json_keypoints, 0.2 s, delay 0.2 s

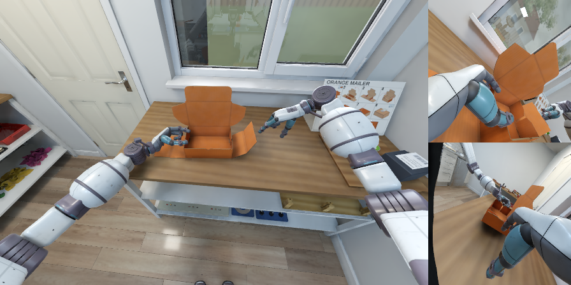R 696 -296 112, 0 26 -97, 1 97 26, 72, tips 21 -6 154, 21 119 155, 9 54 93. L 697 150 80, -1 -100 -9, -100 1 0, 43, tips 31 -13 154, 26 -98 155, 8 -54 91. Base. Head 0 48. Camera 168 -1 621, 67 0 -74, 0 -100 0
{"right": {"points": [695.6, -327.2, 227.9, 695.6, -340.7, 100.1, 696.7, -251.6, 124.0], "thumb": [20.9, -6.0, 153.7], "index": [21.2, 119.2, 154.6], "middle": [8.7, 54.0, 92.8]}, "left": {"points": [698.4, 269.0, 91.6, 665.1, 150.0, 80.4, 728.3, 149.2, 80.2], "thumb": [31.5, -12.7, 153.7], "index": [25.7, -98.3, 155.3], "middle": [8.5, -54.2, 91.4]}, "base": [0.0, 0.0, 0.000], "head": [0.000, 0.839]}

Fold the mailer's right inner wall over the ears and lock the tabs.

{"right": {"points": [698.4, -292.0, 203.3, 698.5, -280.9, 76.1, 699.5, -201.9, 112.8], "thumb": [21.5, -2.0, 153.1], "index": [21.5, 114.6, 154.3], "middle": [8.7, 54.1, 93.1]}, "left": {"points": [701.1, 269.0, 79.7, 664.6, 150.1, 68.7, 734.1, 149.1, 67.6], "thumb": [21.4, -10.6, 153.2], "index": [21.3, -104.6, 154.6], "middle": [8.5, -54.3, 90.8]}}
